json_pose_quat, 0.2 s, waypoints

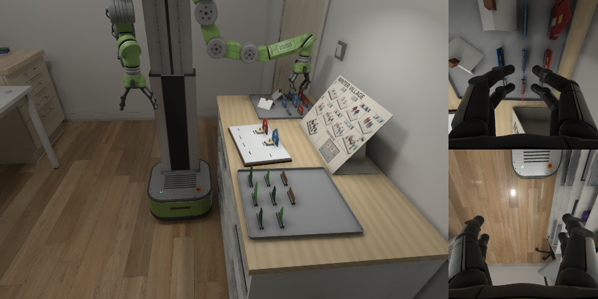R 367 -124 1006, 0 0 -100, 0 100 0, 126, tips 18 -74 147, 18 74 147, -18 74 147, -18 -74 147. L 116 720 978, 0 0 -100, 1 100 0, 28, tips 19 22 146, 18 -22 147, -18 -22 147, -18 22 146. Base. Camera 1489 129 1524, -82 10 -57, 11 99 3
{"right": {"position": [0.367, -0.124, 1.006], "rotation": [0.001, 0.000, -1.000, 0.000], "gripper": 0.126, "thumb": [0.018, -0.074, 0.147], "index": [0.018, 0.074, 0.147], "middle": [-0.018, 0.074, 0.147], "ring": [-0.018, -0.074, 0.147]}, "left": {"position": [0.116, 0.720, 0.978], "rotation": [0.002, 0.004, 1.000, -0.002], "gripper": 0.028, "thumb": [0.019, 0.022, 0.146], "index": [0.018, -0.022, 0.147], "middle": [-0.018, -0.022, 0.147], "ring": [-0.018, 0.022, 0.146]}, "base": [0.000, 0.000, 0.000]}

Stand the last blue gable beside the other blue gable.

{"right": {"position": [0.368, -0.125, 1.006]}, "left": {"position": [0.114, 0.721, 0.977], "rotation": [0.000, -0.002, 1.000, 0.001], "gripper": 0.029, "middle": [-0.018, -0.023, 0.147], "ring": [-0.018, 0.023, 0.146]}, "base": [0.000, 0.000, 0.001]}
